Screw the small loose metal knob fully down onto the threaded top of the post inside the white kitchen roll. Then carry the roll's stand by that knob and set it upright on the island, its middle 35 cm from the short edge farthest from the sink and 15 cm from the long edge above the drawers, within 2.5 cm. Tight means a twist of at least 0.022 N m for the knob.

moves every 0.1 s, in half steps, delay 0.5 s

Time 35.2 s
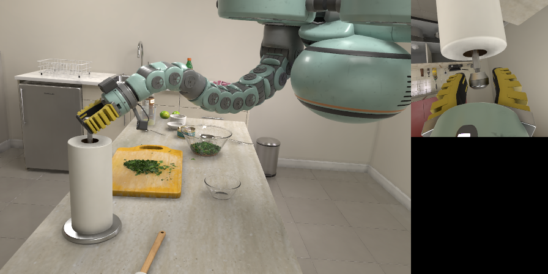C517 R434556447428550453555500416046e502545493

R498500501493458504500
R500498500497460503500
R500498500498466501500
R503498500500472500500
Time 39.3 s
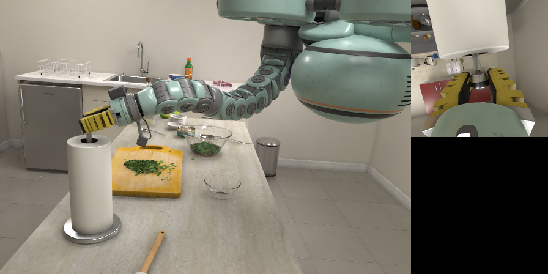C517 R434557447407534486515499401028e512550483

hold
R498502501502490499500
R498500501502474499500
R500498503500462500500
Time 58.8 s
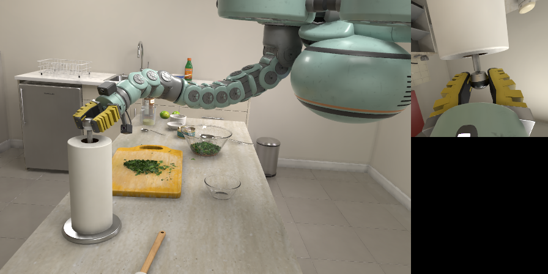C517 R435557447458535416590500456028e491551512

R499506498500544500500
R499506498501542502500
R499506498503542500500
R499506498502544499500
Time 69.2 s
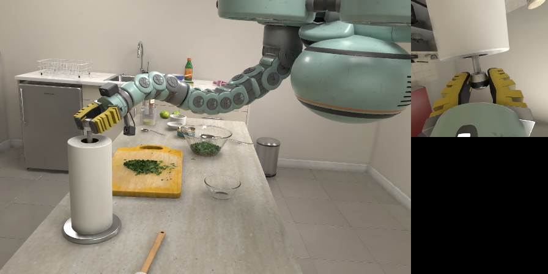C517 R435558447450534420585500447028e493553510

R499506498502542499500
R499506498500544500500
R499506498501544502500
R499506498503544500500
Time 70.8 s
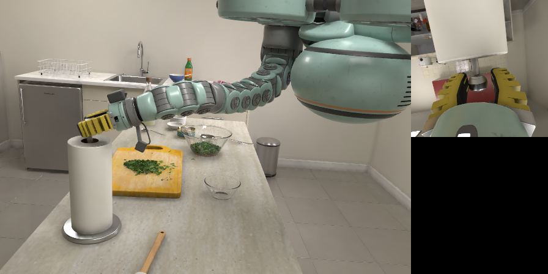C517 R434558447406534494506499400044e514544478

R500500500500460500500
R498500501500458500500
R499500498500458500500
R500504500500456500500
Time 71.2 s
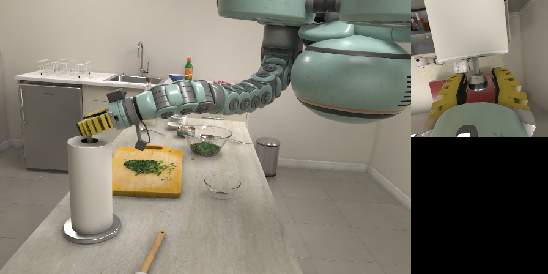C517 R434558447407535489512500401043e514545479

R500500500497456500500
R498500501497458500500
R499498498500458500500
R500500500500456500500
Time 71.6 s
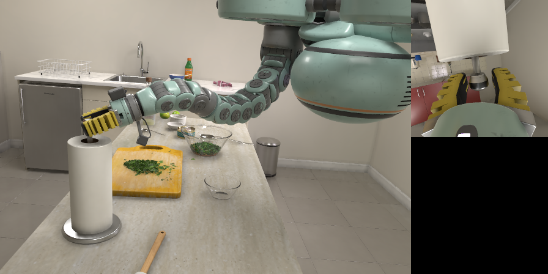C517 R434558447413534464539500408043e510554490

R498498501500456500500
R498500501499458498500
R502498499499458498500
R501500502500458500500
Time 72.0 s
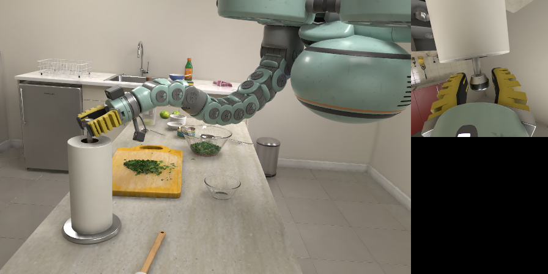C517 R434558447428534440564500423043e504557500

R501500502500460500500e452456527
R500498500500468500500
R500498500
R501502502500494500500
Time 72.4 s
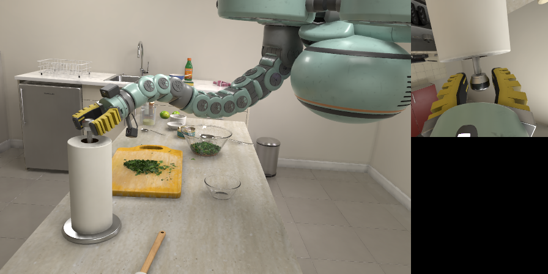C517 R434558447448534422583500445043e496554508

hold
R500500500500500500460
R500498500500500500460
R500500500500500500460
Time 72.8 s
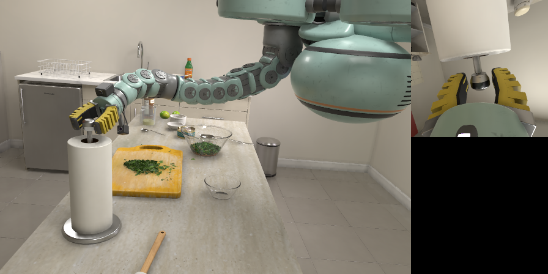C517 R434558447469534411594500467043e487546513

hold
R500500500500500500461
hold
hold
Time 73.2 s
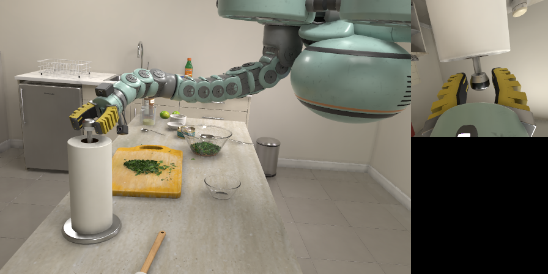C517 R434558447469534411595500468043e486546514

hold
hold
hold
hold
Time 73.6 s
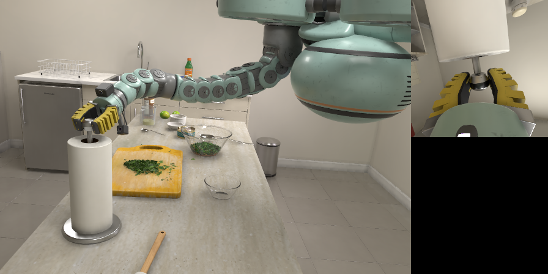C517 R435558447470534411595500468030e486546514

hold
hold
hold
R499502498501514502500
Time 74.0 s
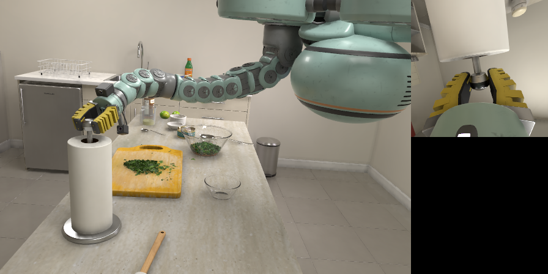C517 R435558447470534411595500468029e486546514

R499502498501530502500
R499502498500540500500
R499502498500542500500
R497504500500542500500
R499504498500542500500
R497504500502542499500
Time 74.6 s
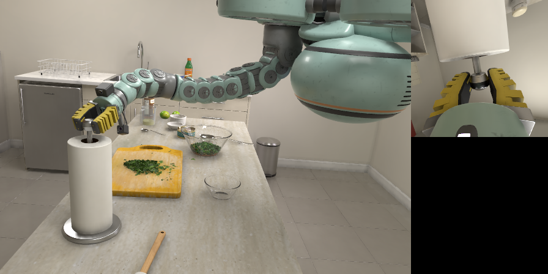C517 R434558447467534412594500465029e487547513

R499504498502544499500
R499504498501544502500
R499504498501544502500
R499504498501542502500
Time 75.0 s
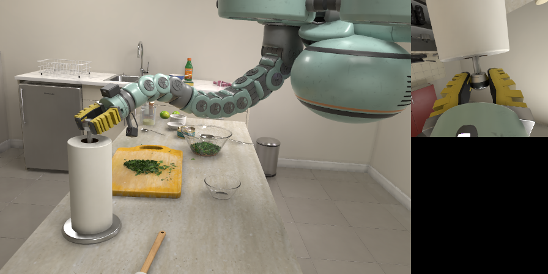C517 R435558447444534425580500440028e496555507

R499504498502542499500
R499504498502544499500
R499504498500544500500
R500506500501542502500
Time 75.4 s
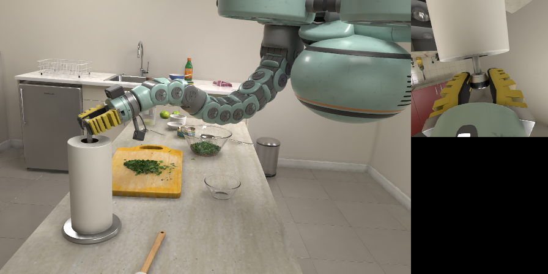C517 R434558447424534444559500419029e504557500

R503506500502542499517e521450438
R504504499502530499500
hold
hold
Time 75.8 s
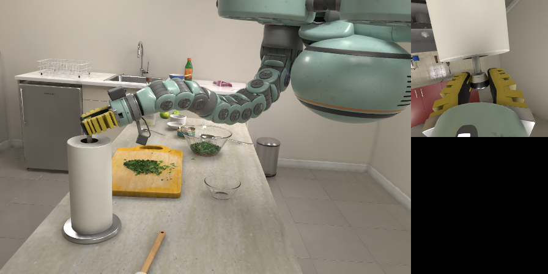C517 R434558447412534469533500406029e510553489

hold
hold
hold
R498502501500490500500
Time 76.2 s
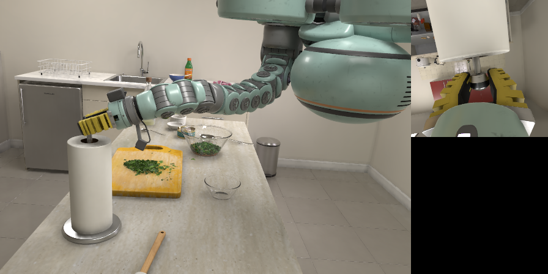C517 R434558447406535493507500400029e514545478

R498502501500476500500
R498502501500466500500
R500500500500462500500
R499498498500458500500
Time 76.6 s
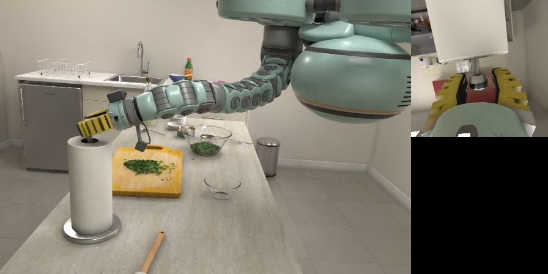C517 R434558447406535494506500400044e514544478

R500502500500458500500
R499500498498458501500
R500502500498458501500
R498498501499456498500
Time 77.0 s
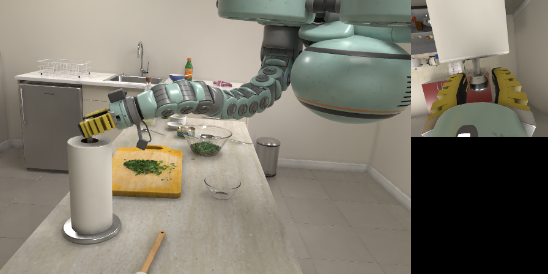C517 R434558447408535482520500402044e513550484

R498500501499456498500
R497498500498456501500
R500500500500458500500
R500498500500458500500
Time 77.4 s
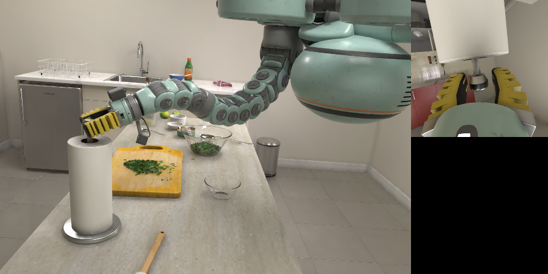C517 R435558447417535456547500412044e507556494

R500498500499456498500
R500498500499458498500
R500502500500460500500
R502500499500464500500
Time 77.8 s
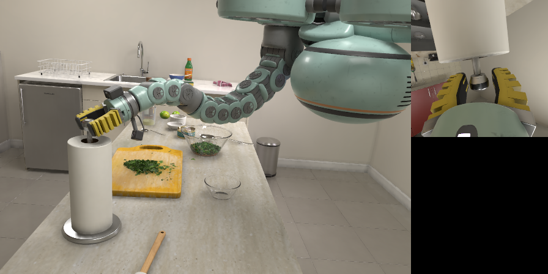C517 R434558447434534434571500429044e500557503

R500500503500478500500
hold
R503502500
R500502500502500499460
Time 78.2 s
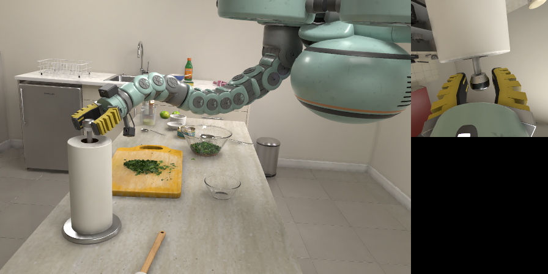C517 R434558447455534417588500452044e492552511

R500500500500500500460
R500500500500500500460
hold
hold
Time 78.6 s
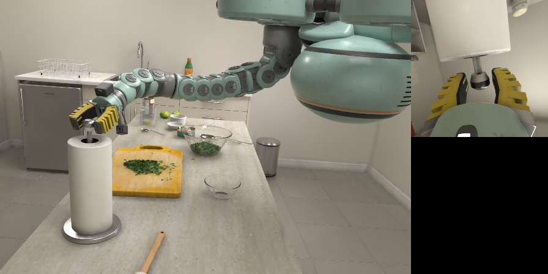C517 R434558447470534411595500468044e486545515

hold
hold
R500500500500500500460
hold
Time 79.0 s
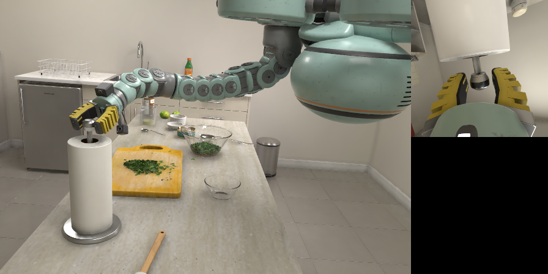C517 R434558447470534411595500468044e486545515

hold
R499500498501504502500
R499502498501516502500
R499502498500530500500
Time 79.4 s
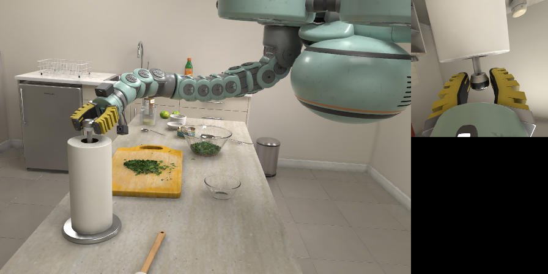C517 R434558447470534411595500468033e486545515

R499502498500538500500
R499504498500542500500
R499504498500544500500
R499504498500544500500
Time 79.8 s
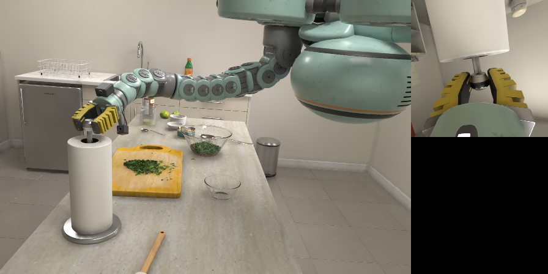C517 R434558447469534411594500467029e486545514

R499504498502542499500
R499504498502542499500
R499504498501542502500
R499506498501542502500
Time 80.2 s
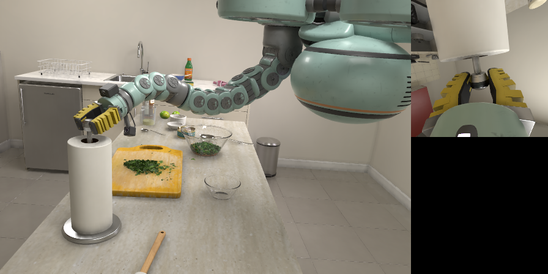C517 R434558447449534421584500446028e494554509

R499506498503542500500
R499506498502544499500
R499506498502544499500
R499506498502544499500
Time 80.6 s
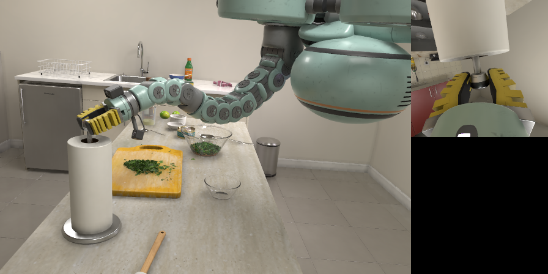C517 R434558447428534439564500424028e503557501

R500506500500542500500
R503506500500540500516
R504504499500528500500
R503504497
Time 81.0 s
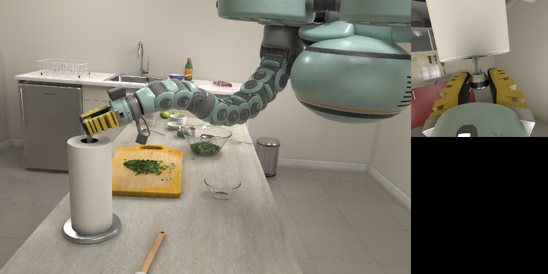C517 R434558447414534463540500408029e509556492

hold
hold
hold
hold
